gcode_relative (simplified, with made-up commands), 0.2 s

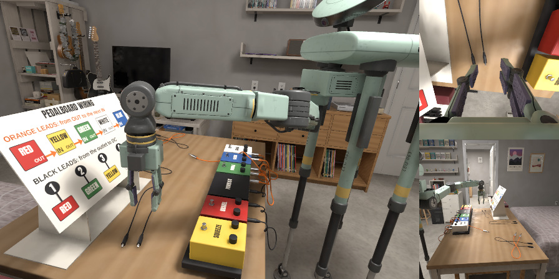R 779 353 884, 0 0 -100, -99 15 0, 43. Base. Camera 674 851 1216, -9 -94 -33, -100 7 5

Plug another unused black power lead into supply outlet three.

G91 G1 X8.7 Y1.1 Z-20.5 A-0.3 B-0.2 C4.4 S43.3
